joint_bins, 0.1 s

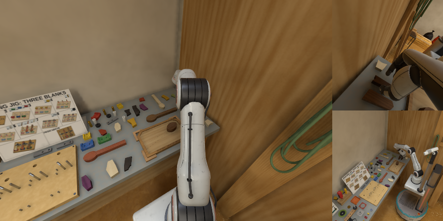R joints 29 37 78 -65 110 118, 492 -402 50, 3 -20 -98, -99 -14 -1, 22, tips 21 36 177, 21 97 178, 9 62 106, -14 57 94, -30 55 85. Torso joints 469. Base. Camera 16 114 672, 66 -36 -66, -48 -88 0

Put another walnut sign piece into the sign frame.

128 129 129 128 127 130 40 128 129 129 128 128 128 128 128 128 128 128 128 128 128 128 128 128 128 128
